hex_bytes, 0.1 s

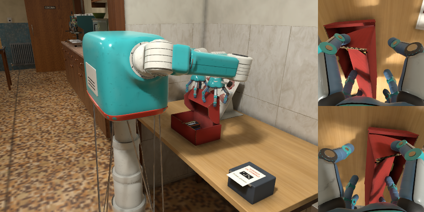R 282 407 1212, 1 100 0, -98 1 21, 85, tips 0 -47 123, 53 0 123, 0 51 123, -47 0 123. L 212 407 1344, -1 100 0, 37 1 93, 85, tips 0 47 123, 55 0 123, 0 -50 123, -47 0 123. Base. Camera 607, 0 34 94, 100 1 0

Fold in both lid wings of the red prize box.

8008008008008008005518008008007F480080080080080080080080080080080080080080053E8008008007EF8007FF800800800800800800800800800
